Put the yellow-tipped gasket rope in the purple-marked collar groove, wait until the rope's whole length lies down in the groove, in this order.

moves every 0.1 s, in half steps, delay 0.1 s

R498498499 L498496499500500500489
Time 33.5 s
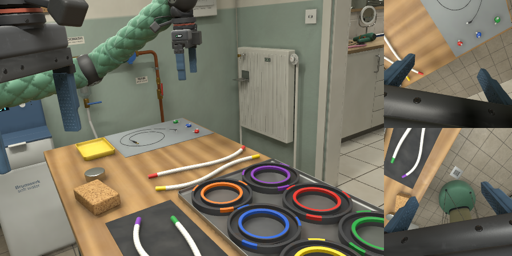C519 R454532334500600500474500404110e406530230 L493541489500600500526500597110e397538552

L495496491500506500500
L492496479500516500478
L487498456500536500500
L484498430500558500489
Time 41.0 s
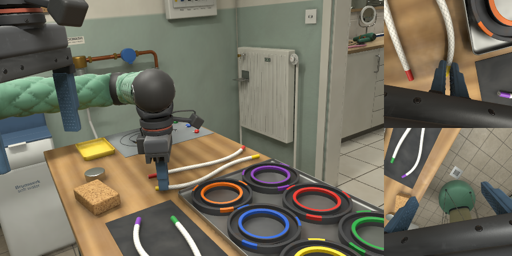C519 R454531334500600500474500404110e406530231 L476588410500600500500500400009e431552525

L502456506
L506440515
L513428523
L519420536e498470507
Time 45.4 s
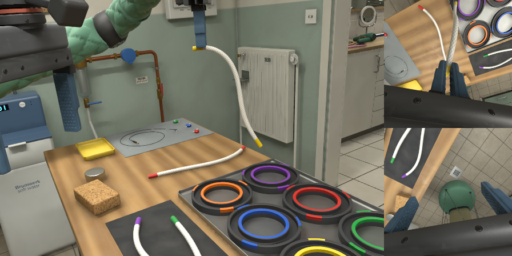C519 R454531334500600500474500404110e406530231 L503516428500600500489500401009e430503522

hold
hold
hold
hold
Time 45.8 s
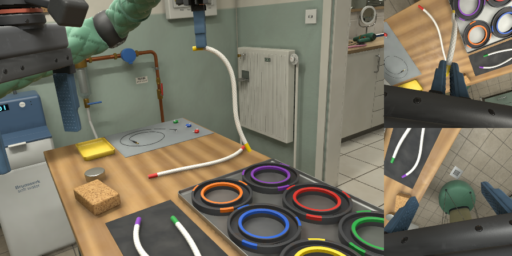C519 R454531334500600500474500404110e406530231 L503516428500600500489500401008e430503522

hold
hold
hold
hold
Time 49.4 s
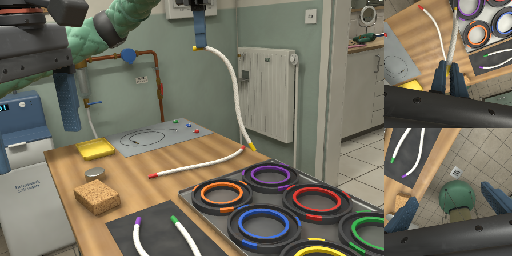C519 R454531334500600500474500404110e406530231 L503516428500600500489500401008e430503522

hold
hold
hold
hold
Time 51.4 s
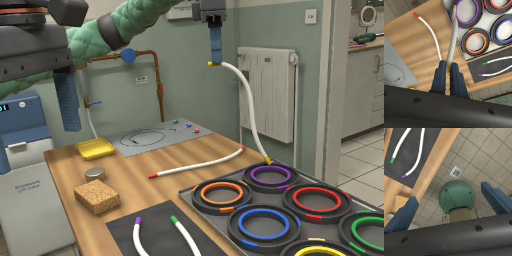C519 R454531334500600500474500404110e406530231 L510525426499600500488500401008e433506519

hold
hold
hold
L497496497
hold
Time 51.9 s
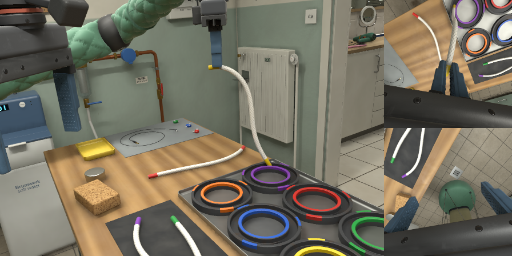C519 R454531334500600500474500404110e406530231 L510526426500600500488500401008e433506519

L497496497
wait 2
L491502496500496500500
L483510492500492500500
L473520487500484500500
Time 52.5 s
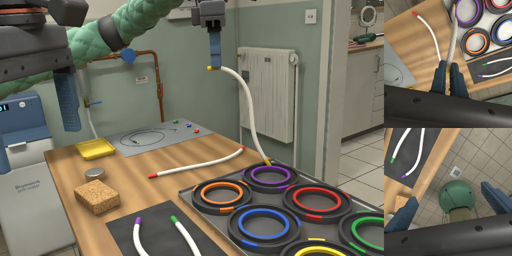C519 R454531334500600500474500404110e406530231 L509527425499600500491500400008e433507519

L462530478500476500500
L457540467500466500500
L458542454500456500500e510506491
L468536447500452500500e517500480
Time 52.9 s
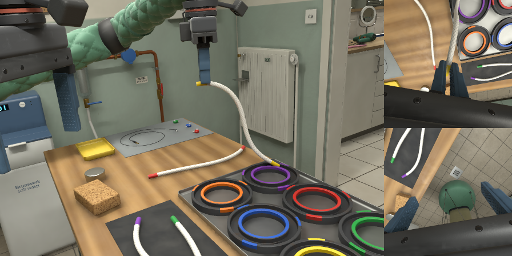C519 R454531334500600500474500404110e406530231 L502535420500600500511500401008e432509521

L480530443500452500500e527500469
L494524443500452500500e531496462
L503518445500450500500
L511512451500450500500
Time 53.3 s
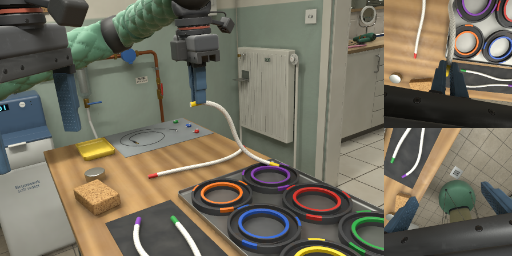C519 R454532334500600500474500404110e406530231 L500542407500600500550500413008e437507514

L516510454500450500500
L519510459499450498500
L520510463499450498500e529496456
L525508464500450500500e528492454
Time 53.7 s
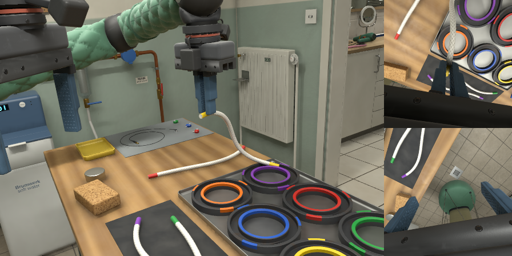C519 R454532334500600500474500404110e406530231 L504545398500600500578500437008e442506507

L527508463500450500500
L527508465500450500500
L529510471500452500500
L532510474499450498500e525500457
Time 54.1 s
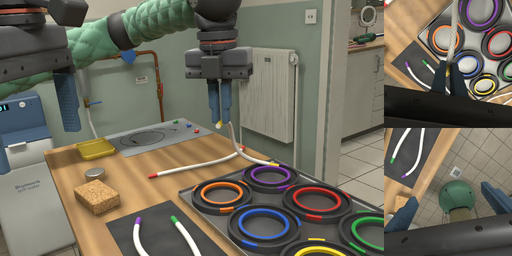C519 R454532334500600500474500404110e406529231 L511547391499600500595501470008e447505499

L533508478499450498500e523498458
L532506480500452500500e522502460
L532508482500452500500e523504458
L535510486502450499500e521502458
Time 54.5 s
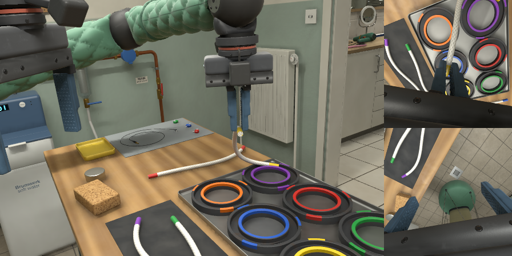C519 R454531334500600500474500404110e406529231 L518550387499600500600501506008e450503493

L536508488501450498500e520504461
L537508491499450498500e520508463
L536508494500450500500e519506463
L534508496500450500500
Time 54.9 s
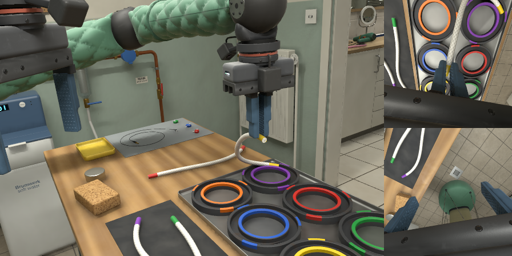C519 R454531334500600500474500404110e406529231 L527553385499600500590501543008e452503487

L535508498499452498500
L535508500499452498500
L535508505500450500500e517508466
L533508507502450499500e514506469
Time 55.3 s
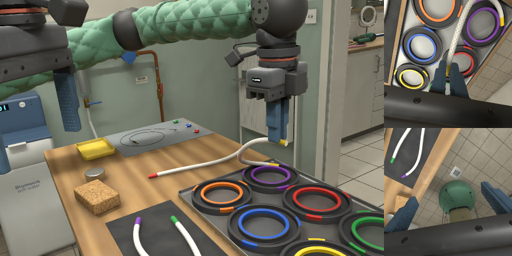C519 R454531334500600500474500404110e406529231 L535555385499600500570501572008e454503484

L532508511502450499500e513506471
L529510513499452498500e515510473
L529510514499450498500e512514478
L526510518499450498500e512512478
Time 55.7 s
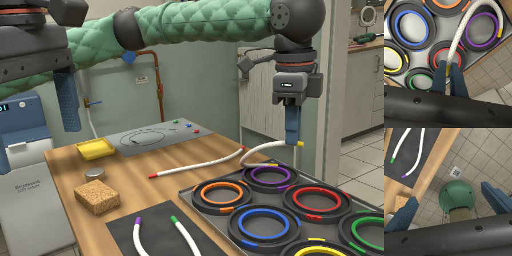C519 R454532334500600500474500404110e406529231 L542558388500600500538500592008e455504481

L525510520499450498500
L523508522501452496500
L519510524500452494500
L516510527500452492500e505508496
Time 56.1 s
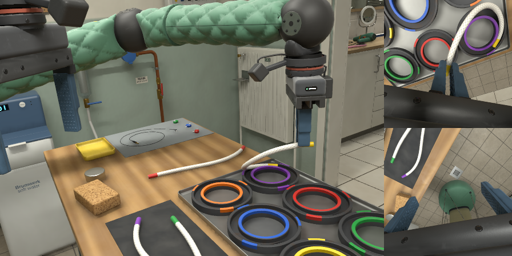C519 R454531334500600500474500404110e406529231 L548561393502600500502500600008e455504482

L514510527501452489500e503504497
L512510526501452489500e505504494
L510512526504450491500
L508510527504452491500
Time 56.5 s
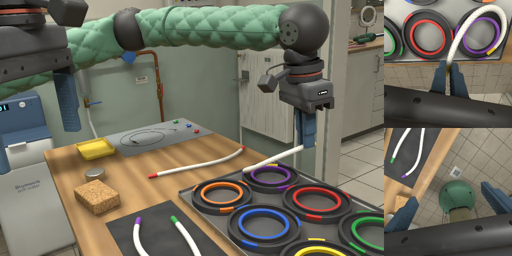C519 R454531334500600500474500404110e406529231 L551564399509600503467500594008e454504485

L506510527504452491500
L502512529505452490500e505502490
L500514527508452491500e508500483
L496514524508452491500e509502481
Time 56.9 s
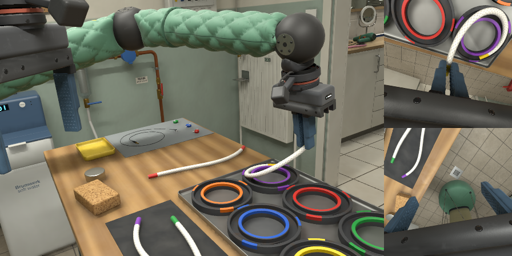C519 R454531334500600500474500404110e406529231 L552568405513599511435500576008e453502487

L496514522507454494500e509506481
L494508516505464494500
L495504512503478497500
L495500506504490499500
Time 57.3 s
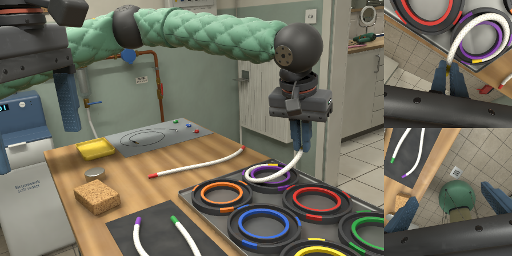C519 R454532334500600500474500404110e406529231 L552571409513598517418500558008e452502486

hold
hold
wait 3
L498496501
hold
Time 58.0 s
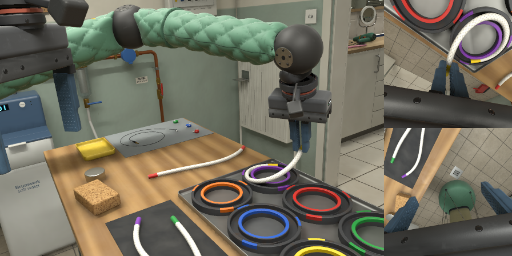C519 R454531334500600500474500404110e406529231 L552571410512597519417500556008e452502486

hold
hold
L496498501499494498500
L495500506501486498500
L495504510504476499500
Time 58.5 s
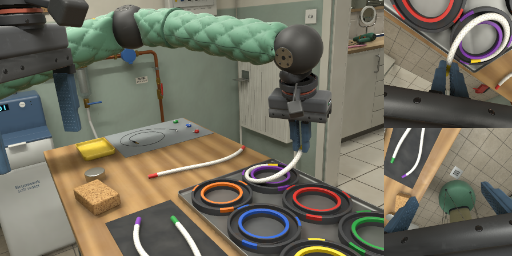C519 R454531334500600500474500404110e406529231 L552571410512597519415500553008e452502486

L493508510506468498500
L491512511507466496500
L490512509507466496500e514506471
L490512509504466499500e514508471
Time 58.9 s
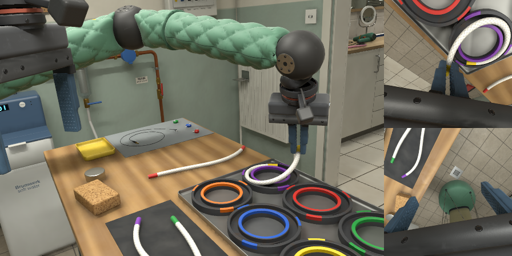C519 R454532334500600500474500404110e406529231 L550574413509596526406500533008e453502484

L490510509502466499500e515512473
L490512507502464499500
L491510505502464499500
L489512505500464500500
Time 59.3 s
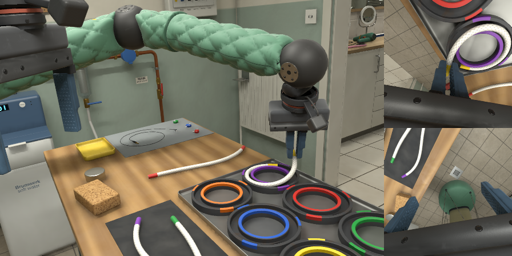C519 R454531334500600500474500404110e406529231 L549577414502596529400500507008e454503483

L489512505500464500500
L490514503498464501500
L490514503496466499500e512520484
L493514504491470496500e506520498
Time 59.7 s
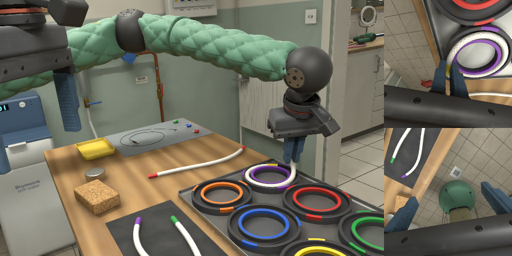C519 R454531334500600500474500404110e406529231 L547581415494596527402500481008e455506483

L494510502482472495500e501524512
L496508501475478493500
L497506503472484489500
L498504501474490489500
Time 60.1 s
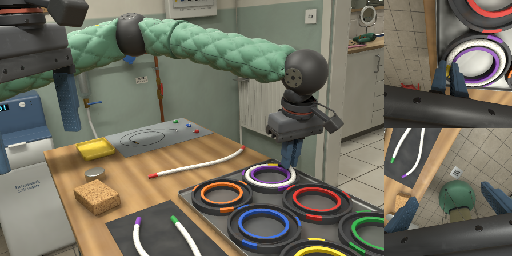C519 R454531334500600500474500404110e406529231 L547584416495599512407500463008e452509491

L498500501478492490500
L498500499
L498502501
L499502496
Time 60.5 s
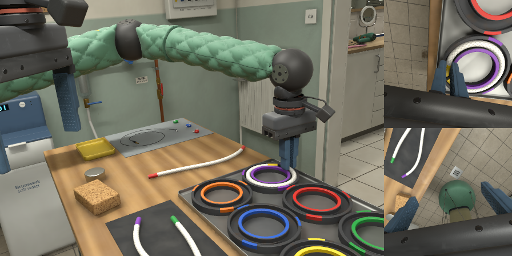C519 R454531334500600500474500404110e406529231 L547585416500600500409500458008e450511497

R497498497
hold
R498496499 L498498501
L498498501500500500509
hold
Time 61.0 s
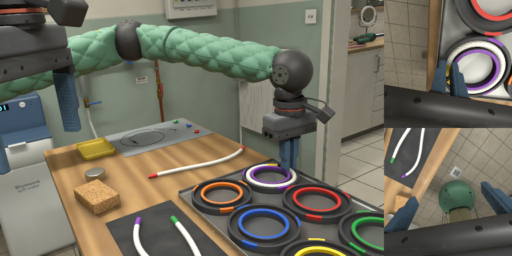C519 R454531334500600500474500404110e406529231 L547585416500600500409500458008e450512497

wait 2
L496496499
L494486502
L495478504
L497480503
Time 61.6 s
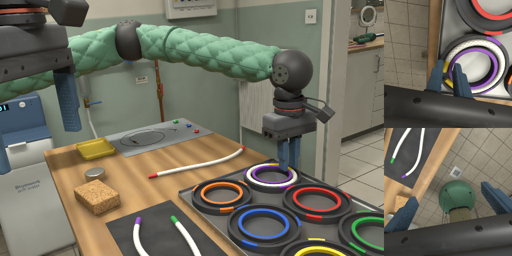C519 R454532334500600500474500404110e406529231 L547584417500600500409500458017e449511498

hold
hold
R498498499 L497496497500500500495
hold
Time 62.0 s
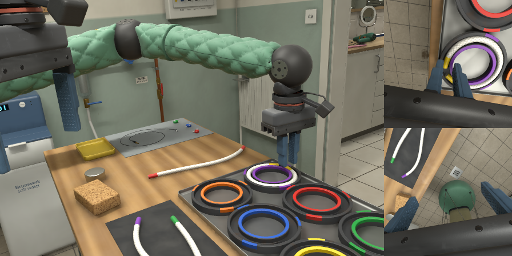C519 R454531334500600500474500404110e406529231 L547583417500600500409500458017e449511498

hold
L496496499500500500497
hold
L498496499500500500497
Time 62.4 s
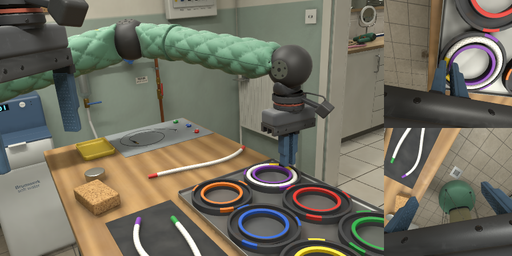C519 R454531334500600500474500404110e406529231 L547583417500600500409500458008e449511498

hold
hold
hold
L498502501
L498508501
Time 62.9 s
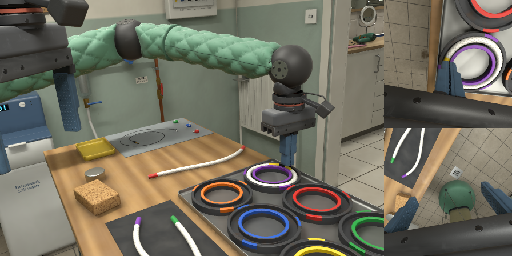C519 R454531334500600500474500404110e406529231 L547583417500600500409499458001e449511498

L498512499
L498510499
hold
L496498499
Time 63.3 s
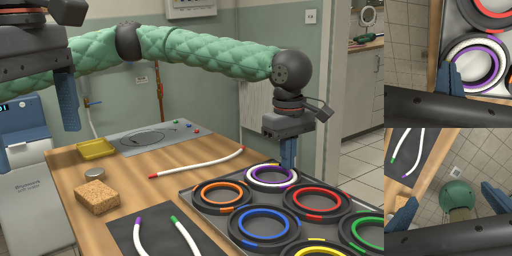C519 R454531334500600500474500404110e406529231 L547585417500600500409500458001e449512498

L496490501e508502485
L491484505e504496491
L480484516
L470490527
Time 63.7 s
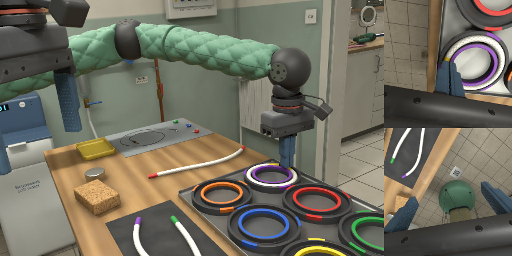C519 R454532334500600500474500404110e406529231 L545584419500600500409499458001e448511500

L476498526
L486506510
L496510501
L498508499
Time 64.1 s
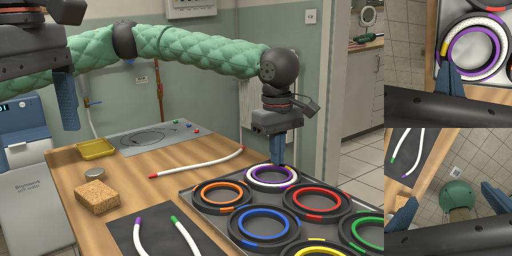C519 R454531334500600500474500404110e406529231 L542585422500600500409500458001e446511504

hold
L498500501
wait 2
L498488501
L498472501499500498540
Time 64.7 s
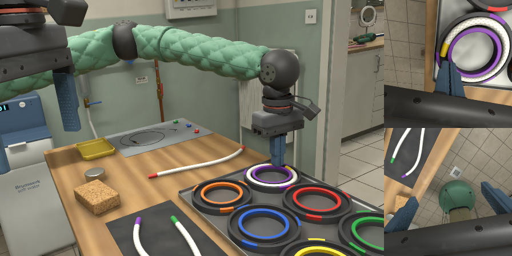C519 R454531334500600500474500404110e406529231 L542585422499600500409499458001e446512504

L498442499499500498540e504482486
L496418499500500500540e505472482
L495404497502500499540e505468480
L496408499502500499540
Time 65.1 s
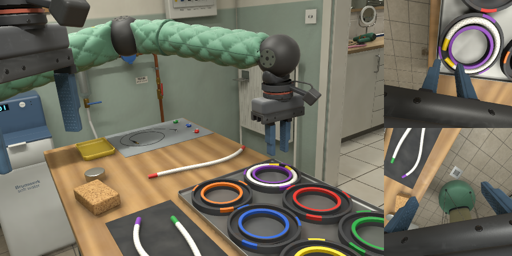C519 R454531334500600500474500404110e406529231 L542573422500600499409500458048e444505504

L499406498500500500540
L500412500500500500534
L498430499e508478477
L496452499
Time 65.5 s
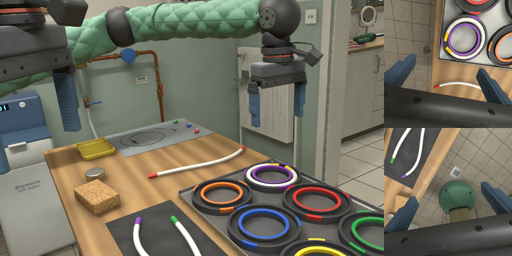C519 R454531334500600500474500404110e406529231 L542554422500600500409500458110e443500503

L498472499
L498490499
hold
hold
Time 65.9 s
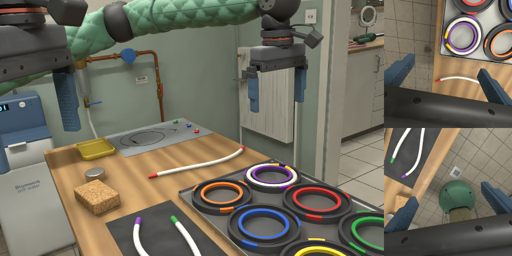C519 R454531334500600500474500404110e406529231 L542550422500600500409500458110e443498502

hold
hold
hold
hold
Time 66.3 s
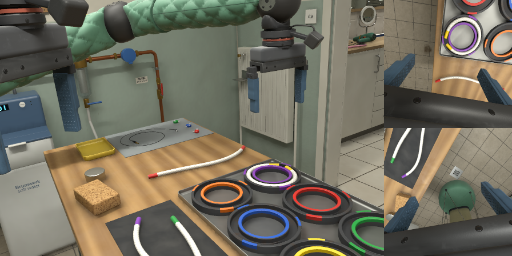C519 R454531334500600500474500404110e406529231 L542550422500600500409500458110e443498502

hold
hold
hold
hold
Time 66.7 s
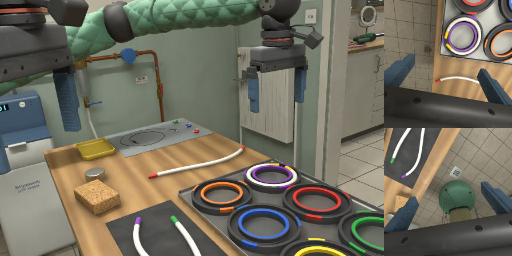C519 R454531334500600500474500404110e406529231 L542550422500600500409500458110e443498502

hold
hold
hold
hold
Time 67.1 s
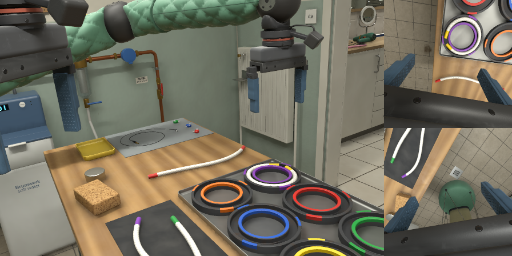C519 R454531334500600500474500404110e406529231 L542550422500600500409500458110e443498502

hold
hold
hold
hold
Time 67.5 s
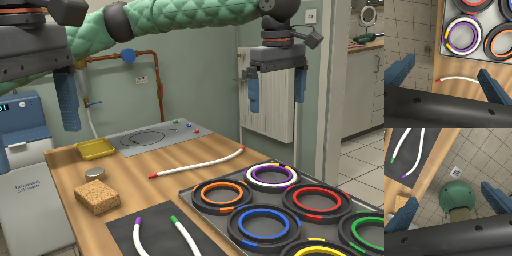C519 R454531334500600500474500404110e406529231 L542550422500600500409500458110e443498502

hold
hold
hold
hold
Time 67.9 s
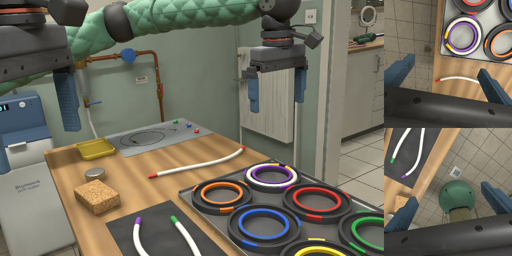C519 R454531334500600500474500404110e406529231 L542550422500600500409500458110e443498502

hold
hold
hold
hold
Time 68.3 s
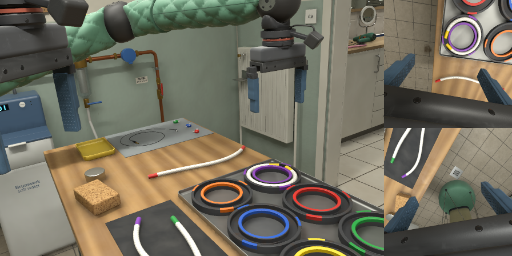C519 R454531334500600500474500404110e406529231 L542550422500600500409500458110e443498502

done
